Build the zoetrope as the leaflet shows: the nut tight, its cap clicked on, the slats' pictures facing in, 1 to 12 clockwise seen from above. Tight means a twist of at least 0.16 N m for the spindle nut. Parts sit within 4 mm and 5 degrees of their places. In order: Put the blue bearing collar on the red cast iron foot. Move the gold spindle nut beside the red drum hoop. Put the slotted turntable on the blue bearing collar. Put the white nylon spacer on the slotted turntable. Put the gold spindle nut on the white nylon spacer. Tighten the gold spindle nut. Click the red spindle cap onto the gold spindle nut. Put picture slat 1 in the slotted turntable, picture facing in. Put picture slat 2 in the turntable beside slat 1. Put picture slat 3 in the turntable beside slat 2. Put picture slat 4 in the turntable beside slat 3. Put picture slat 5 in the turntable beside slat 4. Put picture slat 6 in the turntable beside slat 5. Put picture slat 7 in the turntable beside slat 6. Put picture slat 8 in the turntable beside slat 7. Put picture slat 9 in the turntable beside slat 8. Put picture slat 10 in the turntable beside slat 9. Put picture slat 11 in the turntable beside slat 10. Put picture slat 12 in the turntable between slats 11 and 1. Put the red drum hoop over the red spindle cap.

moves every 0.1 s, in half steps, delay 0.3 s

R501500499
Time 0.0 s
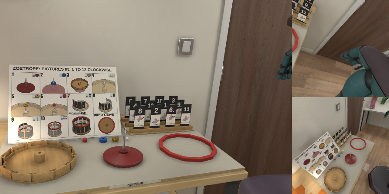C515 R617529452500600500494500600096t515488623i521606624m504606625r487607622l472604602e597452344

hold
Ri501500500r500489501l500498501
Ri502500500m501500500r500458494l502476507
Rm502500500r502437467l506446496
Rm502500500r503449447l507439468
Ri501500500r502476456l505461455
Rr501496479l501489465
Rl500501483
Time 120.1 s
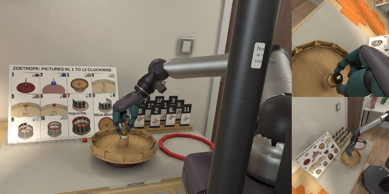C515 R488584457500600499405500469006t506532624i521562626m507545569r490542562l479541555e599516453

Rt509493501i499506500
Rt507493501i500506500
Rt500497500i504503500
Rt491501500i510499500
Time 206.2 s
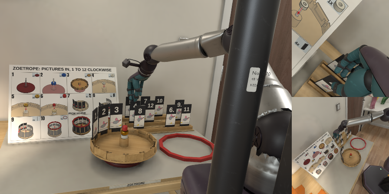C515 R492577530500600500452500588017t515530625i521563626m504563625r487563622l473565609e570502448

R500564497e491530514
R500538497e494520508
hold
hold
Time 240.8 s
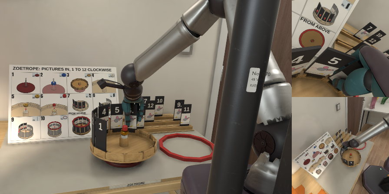C515 R490586483503600504496496600000t515538625i521554627m504553624r487548621l472549609e549477418

R466498491500460500500
R468498489501460501500
R468498487501460501500
R468498484501460501500
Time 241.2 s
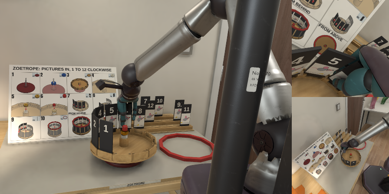C515 R484586482502600504475496597000t515538625i521554627m504553624r487548622l472549609e550477420

R473498487499466501500
R480498488499474501500
R489498491499484501500
hold
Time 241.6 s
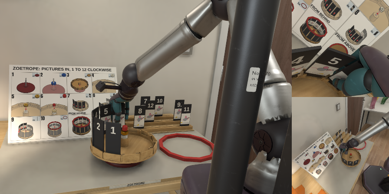C515 R478586480501600505452496587000t515538625i521554627m504553624r487548622l472549609e552478422

hold
hold
hold
Rt500504499i500496499r501499500
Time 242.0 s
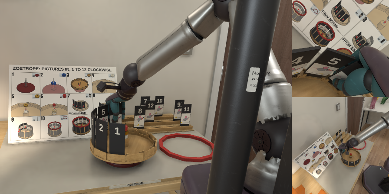C515 R476586479500600504446496584000t515538625i521554627m504553624r487548622l472549609e553478423

Rt500499500i500499500r500499500
Rt500498500i500502500m500502500r500502500l500502500
Rt500496500i500508501m500505500r500504499l499504500
Rt500492500i500513500m500510501r499517501l499514501
Rt500494500i500514499m500508501r500513500l500512500
Rt500497500i500507498
Ri500500498l501505499
Ri500497499
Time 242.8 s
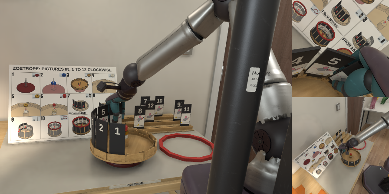C515 R476586479500600504446497584014t515532625i521561628m504560625r486559622l471558610e553478423

hold
hold
Ri500499500
hold
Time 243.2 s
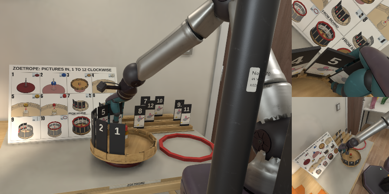C515 R476586479500600504446496584018t515530625i521564625m504562625r487563621l472564609e553478423

hold
R501478499
R501456499
R501418499
R503392497e550474477
R504374499e556474474
R507368504e553478477
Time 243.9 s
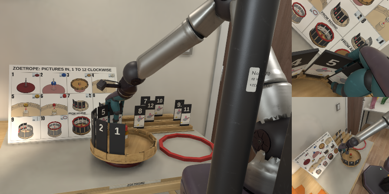C515 R476584479500600504446496584017t515530625i521563625m504562625r487563621l472565609e555478422

R514380529
R524402557
R535446588497502500500
R543488608
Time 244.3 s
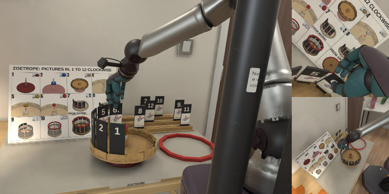C515 R476562480500600505446496584017t515530625i521563625m504562625r487563621l472565609e565472417

R547518618497504500500
R548530620
R548534620500504500500e514562572
R548536620499504501500
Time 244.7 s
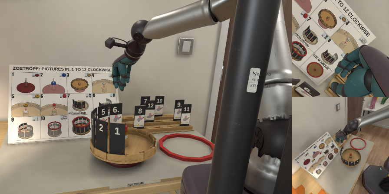C515 R481553492500600504446497584017t515530625i521563625m504562625r487563621l472565609e568475422

R550538621499504501500
R548538620499504501500
R550538621
R548536620500504500500
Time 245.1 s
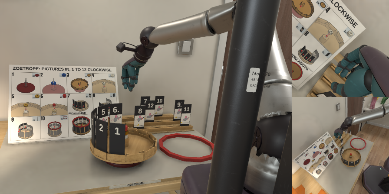C515 R488559512501600502448498585017t515530625i521563625m504562625r487563621l472565609e571485434

R548536620500504500500
R546534614500504500500
R539530596
R531524573500502500500
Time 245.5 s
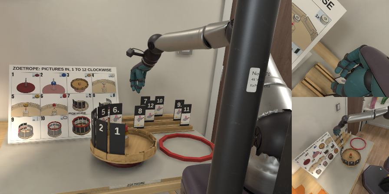C515 R496565533500600501450499586017t515530625i521563625m504562625r487563621l472565609e571498445

R522514543
hold
hold
hold
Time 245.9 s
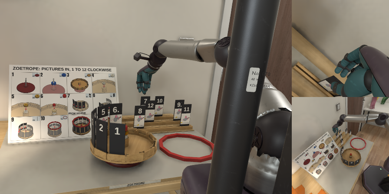C515 R502571550500600500451500587017t515530625i521563625m504562625r487563621l472565609e566513453

R501498499
hold
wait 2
R503514497
R503534497499500501500
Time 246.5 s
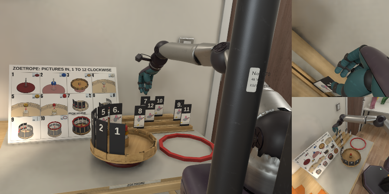C515 R503572553500600500452500587017t515530625i521563625m504562625r487563621l472565609e565516454

R504560496e511528512
R503578497
R503590497
R500594497
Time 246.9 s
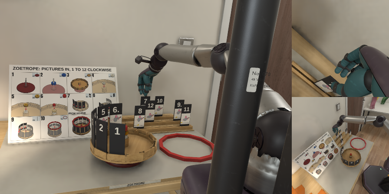C515 R503575553500600500452500587017t515530625i521563625m504562625r487563621l472565609e565517454

R501582499
R502564496
R503538497
R503518497
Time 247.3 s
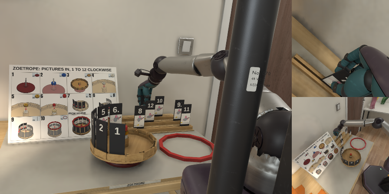C515 R503590553500600499452500588017t515530625i521563625m504562625r487563621l472565609e566522456

hold
Rt500507499i500496500m500495500r501495500l500496500
hold
Ri500496500m500495500r500495500l500496500
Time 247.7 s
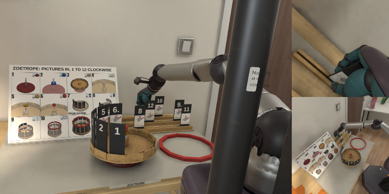C515 R503596553500600500452500587017t515530625i521563625m504562625r487563621l472565609e566526457

Rt500504500i500495500m500495500r500495500l500496500
Rt499503500m500495500r500495500l500496500
Rt499503500i500495500m500495500r500495500l500496500
Rt499500500i500498500m500498500r500495500l500495500
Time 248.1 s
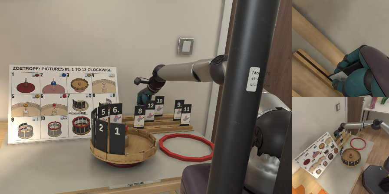C515 R503597553500600500452500587006t516537624i521559625m504557625r487558622l472561609e566526457

Rt501504498i500498499m500500499r500496500l500494500
Rt501508497i500497498
Rm500499499
Rm500498499
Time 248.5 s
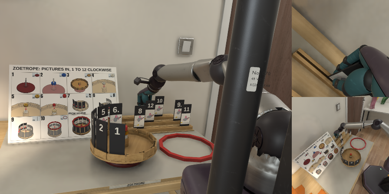C515 R503597553500600500452500587002t515537625i521555626m504553626r487552622l472555609e566526457

Ri499496499r500498499
hold
hold
hold
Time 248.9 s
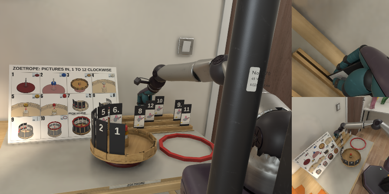C515 R503597553500600500452500587001t516539624i521556625m504554625r487551622l472552609e566526457

hold
R501496499
hold
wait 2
R503476497
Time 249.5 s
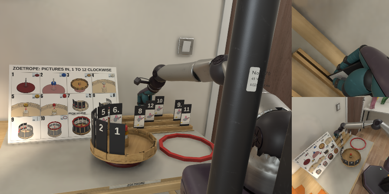C515 R503597553500600500452500587000t515539624i521555625m504553625r487550622l472552609e566526457

R503454497
R503418497
R502392496
R502374490501502501500e500452486
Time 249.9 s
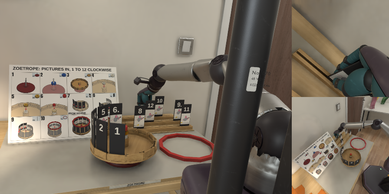C515 R503596553500600500452500587000t515539624i521555625m504553625r487550622l472552609e566526457

R499370482501504501500e503444480
R495382455500510503500e518424469
R490400426498514504500
R487432396497520506500
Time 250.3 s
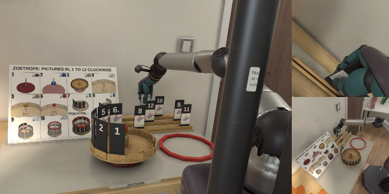C515 R503578552500600500452500588000t515539624i521556625m504553625r487550621l472552609e567516454

R487460379497524506500
R485480368496526507500
R486490367496528507500
R486492364497528508500e495406414
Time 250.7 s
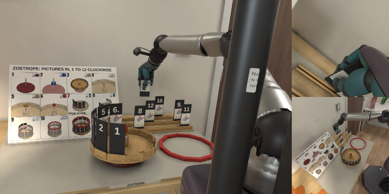C515 R501563540497600500460499591000t515539624i521556625m504553625r487550621l472552609e571498445

R485494365497528508500
R483494364497526508500
R485496365498526507500
R483508367498526507500
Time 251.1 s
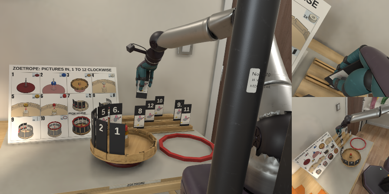C515 R498561521493600499473499596000t515539624i521556625m504553625r487550621l472552609e571485434

R484526377498526507500
R488556404498520507500t499506498m500499500e467480460
R490578435e465500492
R488578459500506503500e466510511
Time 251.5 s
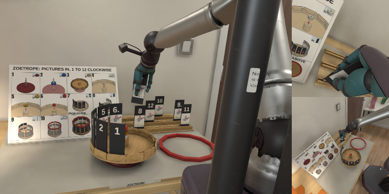C515 R495561499489599500487499599000t515539624i521556625m504553625r487550621l472552609e567473418

R485562470
R488536479
hold
hold
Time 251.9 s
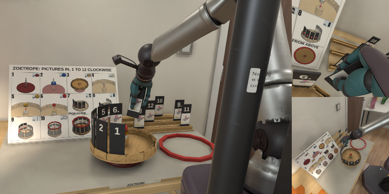C515 R493572486486599500496499600000t515539624i521556625m504553625r487550621l472552609e562471414

hold
hold
R499498499501498499500
R494496497506494494500
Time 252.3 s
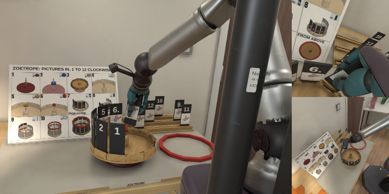C515 R491577484485599501497499600000t515539624i521556625m504553625r487550621l472552609e559472414

R493500496507492493500
R496504493
R503510494
R504512496
R504512496
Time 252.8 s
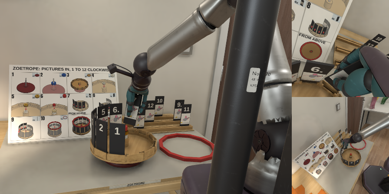C515 R490577483488599503494496600000t515539624i521556625m504553625r487550621l472552609e557472414

R503512497
R503512497500502500500
R503510497
R506508497500504500500
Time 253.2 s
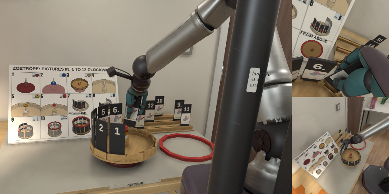C515 R490578483489599503493496600000t515539624i521556625m504553625r487550621l472552609e557472414

R510504496
R513502496500506500500
R510502496501506499500
R506502497503506494500
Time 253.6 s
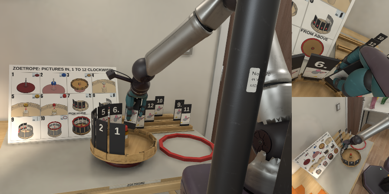C515 R490581483489599503494496600000t515539624i521556625m504553625r487550621l472552609e556473415

R502506496502504490500
R499508496502502487500
R497510497502500487500
R496512496502500487500
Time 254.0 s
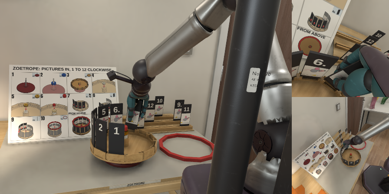C515 R492581483490599504497496600000t515539624i521556625m504553625r487550621l472552609e555473415

R494512497502500487500
R496514498500500489500
R496512498500500489500
R500510497
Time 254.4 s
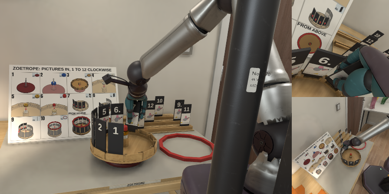C515 R491583482497600505498495600000t515539624i521556625m504553625r487550621l472552609e552474416

R500506497
hold
hold
hold
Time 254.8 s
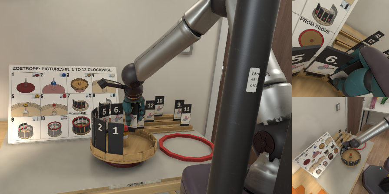C515 R491585482503600505497495600000t515539624i521556625m504553625r487550621l472552609e549476418

R496498498500494500500
R489498497500486500500t501506499i500495498
R480498497500476500500
R475500497500468500500
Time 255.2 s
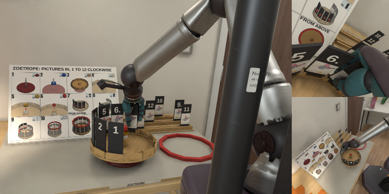C515 R491586482504600505497495600000t515539624i521556625m504553625r487550621l472552609e549476418

R470500495500464500500
R468500492500462500500
R466498491500460500500
R466498488501460501500
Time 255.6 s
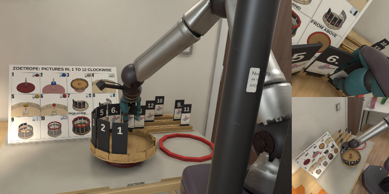C515 R487586482503600506484495599000t515540624i521556625m504554625r487550622l472552609e549476418

R469498488501460501500e515506516
R471498487501462501500
R476498487500468500500
R482498490499474501500
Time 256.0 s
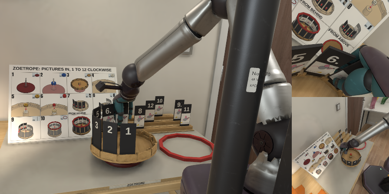C515 R481586481502600507462495592000t515539624i521556625m504554625r487550622l472552609e551477420

R489498491
hold
hold
hold
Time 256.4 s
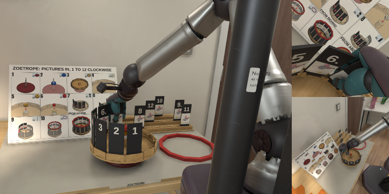C515 R477586479501600507446495584000t515539624i521556625m504554625r487550622l472552609e553478422

hold
Rt500503499i500497499m500499500r500499500
Rt499500500i500500501m500499500r500499500
Rt500498500i500502500m500502500r500502500l500502500
Rt500496500i500504500m500505500r500505500l500505500
Rt500492500i500508499m500510500r500511500l500510500
Rm500508500r501509499
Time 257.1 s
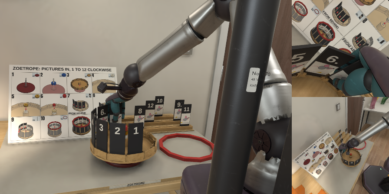C515 R476586479500600506444495583002t515539625i521557626m504554626r487550622l472552609e554478422

Ri500503500r500508500l500508500
Rt500499500m500501500r500504500l500505500
hold
hold
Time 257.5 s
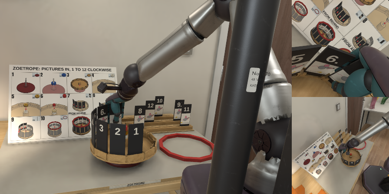C515 R476586479500600506445495583017t515531625i521564625m504563625r488560621l472561609e554478422

R503478497
R503456497
R501420499
R501394499
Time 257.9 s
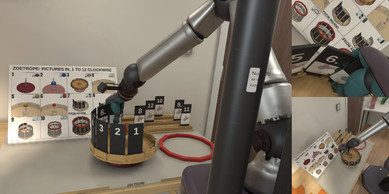C515 R476586479500600506445495583017t515531625i521563625m504563625r487563622l472565609e554478422

R503374500
R507370504
R521386525497500500500e551488490
R536412552497502500500e548500510
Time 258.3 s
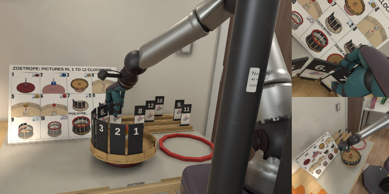C515 R476573479500600507445495583017t515531625i521563625m504563625r487563622l472565609e558475419

R552460578494506500500e542516532
R562504593494508500500e531528547
R566538600494508500500
R566552600496508501500
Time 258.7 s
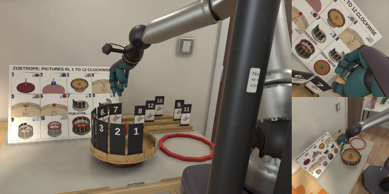C515 R481555486500600505446496584017t515531625i521563625m504563625r487563622l472565609e568472418

R564558599496508501500
R563560592496508501500
R551558573
R537552550
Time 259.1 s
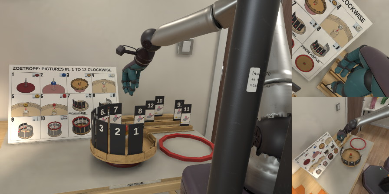C515 R490561501501600502449498586017t515531625i521563625m504563625r487563622l472565609e571477425

R519534526
hold
hold
hold
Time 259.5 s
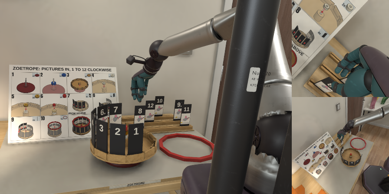C515 R498570513500600500451500587017t515531625i521563625m504563625r487563622l472565609e574484434

hold
R503516497499500501500
R503534497
R503562497e492522521
R503578497e484528524
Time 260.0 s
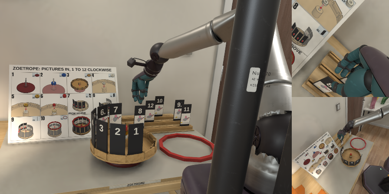C515 R498572514500600501452500587017t515531625i521563625m504563625r487563622l472565609e574486435

R501590499e478532526
R503594497e471532525
R500582497e471528522
R503564497
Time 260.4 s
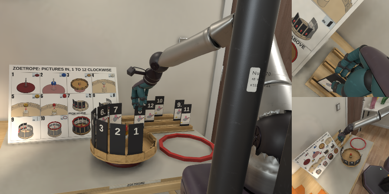C515 R498582514500600500452500587017t515531625i521563625m504563625r487563622l472565609e573488437

R500538497
R503518497
hold
Rt500506500i500495500m500495500r500495500l501495500
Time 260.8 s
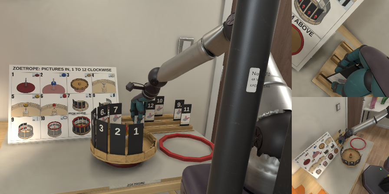C515 R498595513500600500452500587017t515531625i521563625m504563625r487563622l472565609e568493441

hold
Rt500506500i500495500m500494500r500495500
Rt500505500i500495500m500494500r500495500l500496500
Rt500505500i500495500m500494500r500495500l500496500
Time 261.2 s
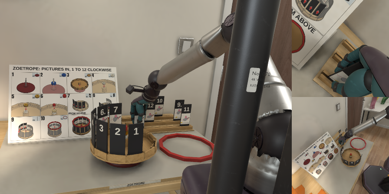C515 R498597513500600500452500587012t515534625i521561626m504561626r487561622l472563609e567494441

Rt500505500i500494500m500494500r500495500l500496500
Rt500503499i500498499m500499499r500494500l500494500
Rt500508497i500497498
Rt501509496
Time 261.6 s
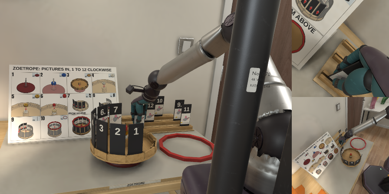C515 R498597513500600500452500587001t515538625i521556626m504554626r487555622l473557609e567494441

Rt501510497i499494498m500497499l500496500
Rr501498499
Rr501497499
Rt500509497
